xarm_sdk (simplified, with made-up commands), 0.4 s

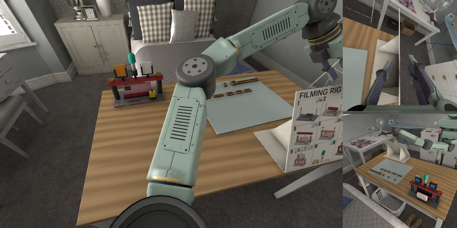R 524 -633 291, -38 -64 -67, -87 -1 50, 36. Base. Head -12 46. Camera 235 -16 531, 68 -14 -72, -20 -98 0
arm.set_servo_cartesian([523.7, -633.2, 291.4, 143.4, -33.7, -67.2])
arm.set_gripper_position(254)
base.move(0.0, 0.0, 0.0)
head.move(-11.6, 45.7)

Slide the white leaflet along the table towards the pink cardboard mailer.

arm.set_servo_cartesian([504.7, -667.4, 255.3, 143.4, -33.9, -67.1])
